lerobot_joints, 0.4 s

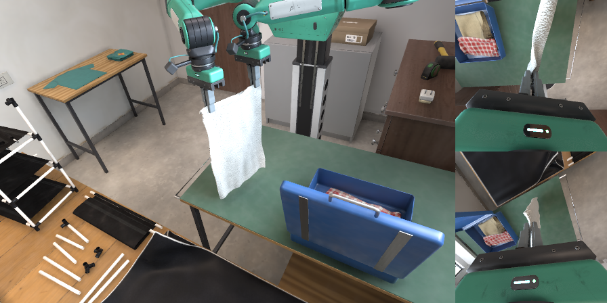R joints 95 13 -95 62 -86 83 -115, 748 -36 1185, 9 4 -100, -28 -96 -7, 5. L joints 103 18 -102 96 99 -85 60, 567 21 1185, 2 6 -100, -28 -96 -7, 5. Torso joints 808. Base. Camera 1294 413 1610, -61 -46 -65, -51 85 -11
{"right_j1.pos": 95.1, "right_j2.pos": 12.6, "right_j3.pos": -94.9, "right_j4.pos": 61.9, "right_j5.pos": -86.1, "right_j6.pos": 83.4, "right_j7.pos": -114.5, "right_grip.pos": 4, "left_j1.pos": 102.8, "left_j2.pos": 17.6, "left_j3.pos": -101.9, "left_j4.pos": 95.9, "left_j5.pos": 99.4, "left_j6.pos": -84.6, "left_j7.pos": 60.3, "left_grip.pos": 4, "t1.pos": 807.8, "forward.pos": 0.0, "left.pos": 0.0, "turn_left.pos": 0.0}

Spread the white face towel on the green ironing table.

{"right_j1.pos": 95.0, "right_j2.pos": 12.4, "right_j3.pos": -94.8, "right_j4.pos": 61.4, "right_j5.pos": -86.1, "right_j6.pos": 83.4, "right_j7.pos": -114.9, "right_grip.pos": 3, "left_j1.pos": 102.8, "left_j2.pos": 17.6, "left_j3.pos": -101.9, "left_j4.pos": 95.8, "left_j5.pos": 99.4, "left_j6.pos": -84.7, "left_j7.pos": 60.2, "left_grip.pos": 0, "t1.pos": 807.9, "forward.pos": 0.3, "left.pos": -0.1, "turn_left.pos": 0.2}
